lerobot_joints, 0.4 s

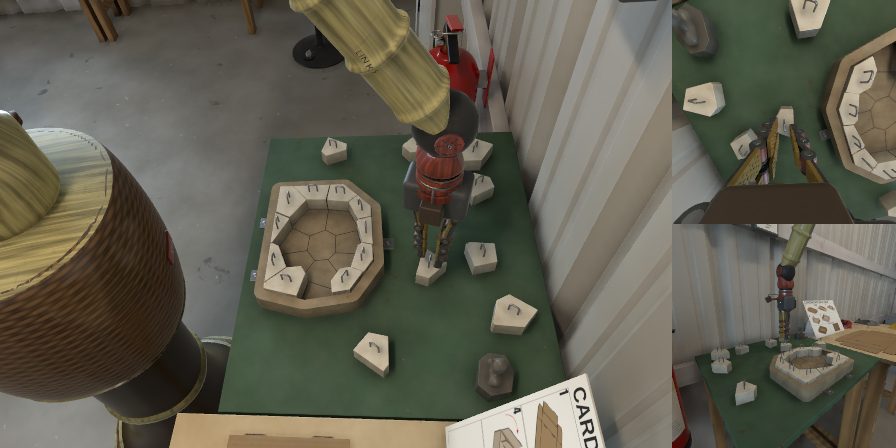R joints 13 34 36 76 0 33 111, 638 -135 77, 0 0 -100, -83 55 0, 18. Torso joints 418. Base. Camera 436 -567 780, 7 60 -80, 97 -23 -9
{"j1.pos": 12.7, "j2.pos": 34.4, "j3.pos": 35.8, "j4.pos": 76.0, "j5.pos": 0.3, "j6.pos": 33.4, "j7.pos": 110.7, "grip.pos": 14, "t1.pos": 417.6, "forward.pos": 0.0, "left.pos": 0.0, "turn_left.pos": 0.0}

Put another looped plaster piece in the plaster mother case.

{"j1.pos": 12.7, "j2.pos": 35.0, "j3.pos": 36.0, "j4.pos": 75.7, "j5.pos": 0.3, "j6.pos": 32.9, "j7.pos": 110.6, "grip.pos": 14, "t1.pos": 417.6, "forward.pos": 0.0, "left.pos": 0.0, "turn_left.pos": 0.0}
